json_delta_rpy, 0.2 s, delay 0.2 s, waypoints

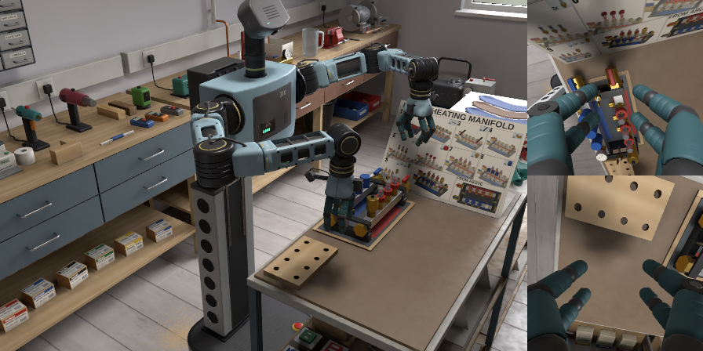R 463 -199 175, 0 0 -100, -27 96 0, 60, tips 19 -38 131, 19 38 131, -19 38 131, -19 -38 131. L 463 281 231, 0 0 -100, 97 -26 0, 37, tips 19 27 131, 19 -27 131, -19 -26 131, -19 27 131. Base. Camera 996 -1211 889, -54 71 -46, 80 60 -2

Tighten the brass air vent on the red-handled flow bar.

{"done": true}
